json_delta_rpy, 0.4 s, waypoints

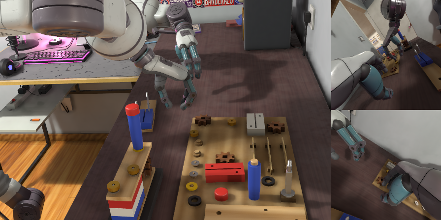R 671 20 92, 2 7 -100, 99 -12 2, 24, tips 21 35 153, 34 79 155, 9 80 155. L 730 206 102, 8 -42 -90, -15 89 -43, 60, tips 21 -18 154, 30 -99 155, 6 -99 154. Base. Camera 666 -1069 634, -2 89 -46, 100 -2 -10

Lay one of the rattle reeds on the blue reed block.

{"right": {"position": {"x": 95.6, "y": -67.1, "z": 4.2}, "rotation": {"roll": 0.7, "pitch": -0.3, "yaw": -0.2}, "grip": 0.08, "thumb": {"thumb_x": 1.0, "thumb_y": 13.4, "thumb_z": -3.0}, "index": {"index_x": -1.0, "index_y": -8.0, "index_z": -1.0}, "middle": {"middle_x": -1.0, "middle_y": -6.8, "middle_z": -1.9}}, "left": {"position": {"x": -1.2, "y": 0.3, "z": -2.5}, "rotation": {"roll": 0.0, "pitch": 0.2, "yaw": 0.1}, "thumb": {"thumb_x": -0.1, "thumb_y": 0.5, "thumb_z": 0.0}, "index": {"index_x": 0.0, "index_y": -0.1, "index_z": 0.0}, "middle": {"middle_x": 0.0, "middle_y": 0.4, "middle_z": 0.0}}, "base": {"forward": 0.4, "left": -0.6, "turn_left": 0.0}}
